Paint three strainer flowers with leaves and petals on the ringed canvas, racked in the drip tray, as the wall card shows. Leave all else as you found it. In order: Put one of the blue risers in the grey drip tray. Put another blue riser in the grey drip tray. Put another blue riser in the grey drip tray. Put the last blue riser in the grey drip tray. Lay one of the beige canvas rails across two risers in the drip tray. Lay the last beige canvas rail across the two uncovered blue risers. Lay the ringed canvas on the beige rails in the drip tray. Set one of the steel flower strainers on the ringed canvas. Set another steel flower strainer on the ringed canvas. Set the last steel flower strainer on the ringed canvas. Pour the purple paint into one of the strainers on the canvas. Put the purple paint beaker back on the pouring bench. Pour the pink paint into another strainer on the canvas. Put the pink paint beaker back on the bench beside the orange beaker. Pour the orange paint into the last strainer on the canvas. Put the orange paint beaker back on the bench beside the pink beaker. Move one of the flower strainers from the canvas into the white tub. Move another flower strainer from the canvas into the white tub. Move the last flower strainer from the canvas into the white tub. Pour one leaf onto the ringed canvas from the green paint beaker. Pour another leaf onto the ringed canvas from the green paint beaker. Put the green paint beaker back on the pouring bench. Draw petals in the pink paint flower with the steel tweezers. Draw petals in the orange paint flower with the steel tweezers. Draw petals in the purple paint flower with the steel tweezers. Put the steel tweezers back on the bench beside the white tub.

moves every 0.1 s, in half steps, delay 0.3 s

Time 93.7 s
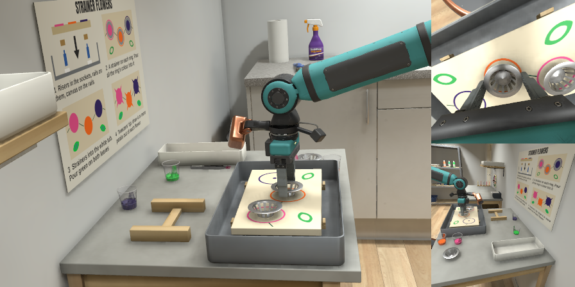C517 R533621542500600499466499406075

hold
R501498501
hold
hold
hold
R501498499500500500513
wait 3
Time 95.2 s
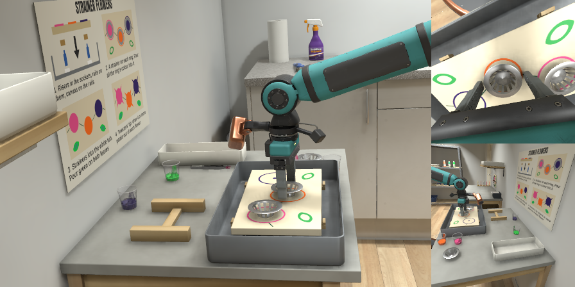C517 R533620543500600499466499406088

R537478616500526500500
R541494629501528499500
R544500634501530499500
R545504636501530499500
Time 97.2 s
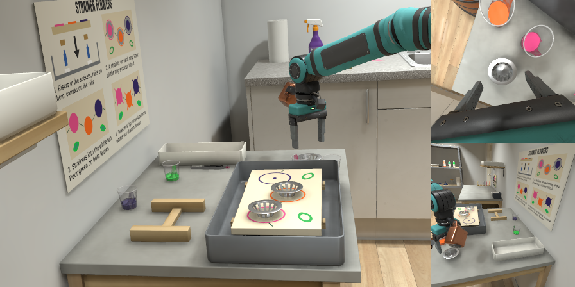C517 R562624634500600499413499450091

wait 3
R501518496
R501538496
R501552496500498500500
R503550497
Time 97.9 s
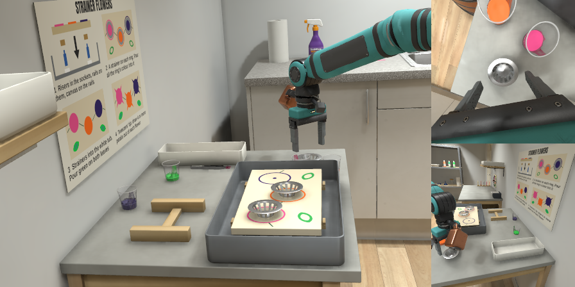C517 R562625634500600500413500450091

R503532497
hold
hold
hold
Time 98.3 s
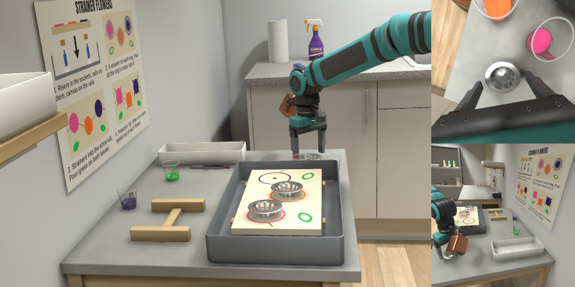C517 R562634634500600500414500449091

R501498499500500500478
hold
hold
hold
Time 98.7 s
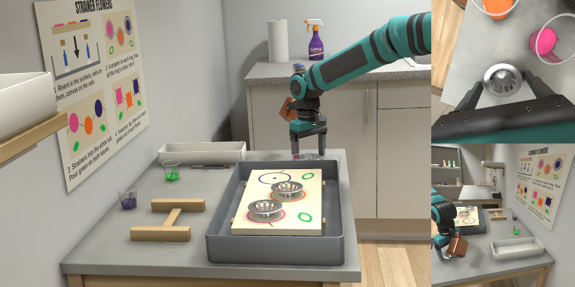C517 R562635634500600500414500449090

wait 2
R503472497
R500446494
R494414483501496501500
R484398467501492501500
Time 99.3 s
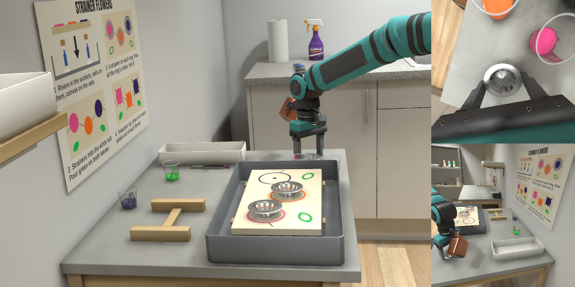C517 R562634634500600500414500449075

R472400443500486500500
R460412424500482500500
R452430407499478499500
R448444400500476500500
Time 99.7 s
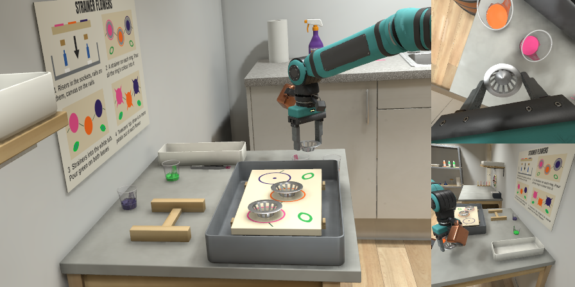C517 R560619629500600500416500446075

R445456394499474501500
R442466391499474501500
R442480388499474501500
R441494387499474501500
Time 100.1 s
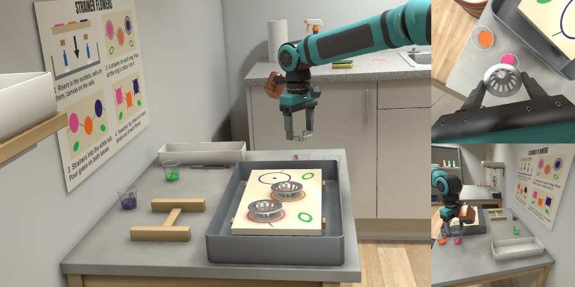C517 R551609613500600501424501435075

R442510385499474501500
R442522388499474501500
R443534393499474501500
R448542397499474501500
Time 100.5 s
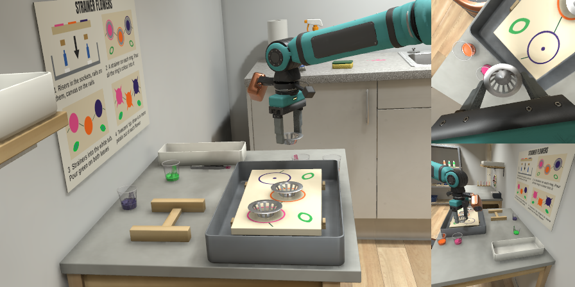C517 R541607594500600500435500424075

R456548414499480501500
R467550436499486501500
R482546465499492501500
R493538484
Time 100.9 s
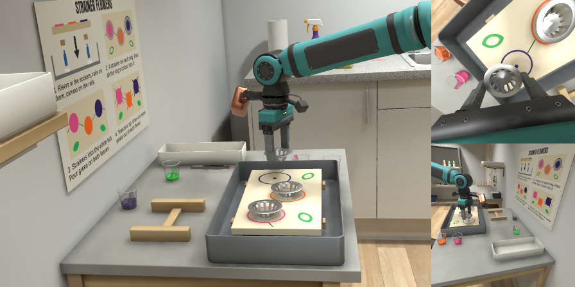C517 R531613576500600500448500415075

R500522494
R501510499
hold
hold
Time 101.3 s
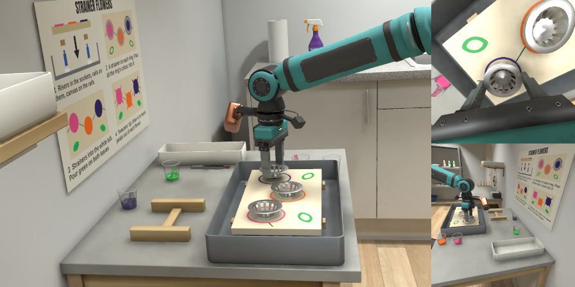C517 R529620572500600500451500413075

hold
R501498499500500500513
hold
hold
hold
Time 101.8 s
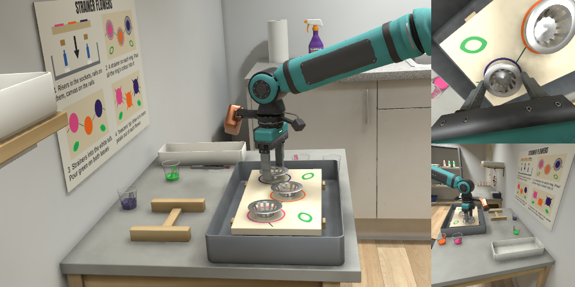C517 R529621572500600500451500413075

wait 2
R499470499
R489446500501498504497
R452440500503490514500
R411456501506482525500
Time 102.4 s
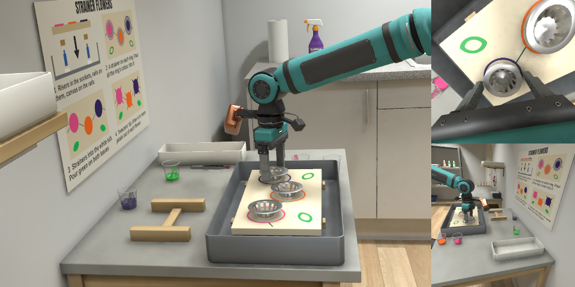C517 R528620572500600500451500413088

R376480503506478534500
R360494502506476540496
R356502503506474542500
R356504500507474544500
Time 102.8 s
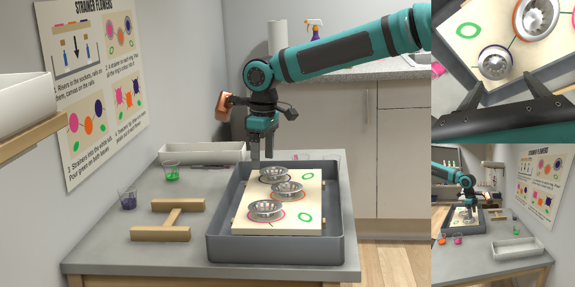C517 R516612573488599502458496409085

R356506500509474542500
R356504500509474542496
R356504500506474542500
R356504500506474542500
